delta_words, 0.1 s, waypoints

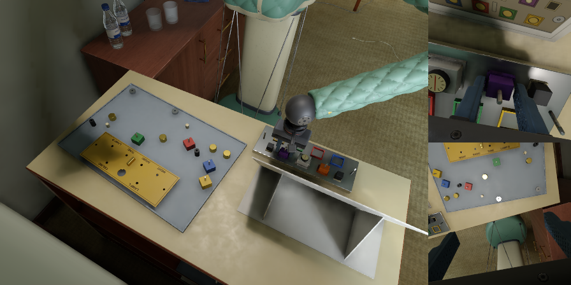R -221 296 663, 0 100 0, -85 0 53, 110. L 251 794 526, 0 100 0, -88 0 47, 38. Camera 1660, 1 82 58, 100 -1 0

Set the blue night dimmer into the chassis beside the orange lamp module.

R away 1 tipaway 0 L left 1 up 22 away 1 tipaway 0
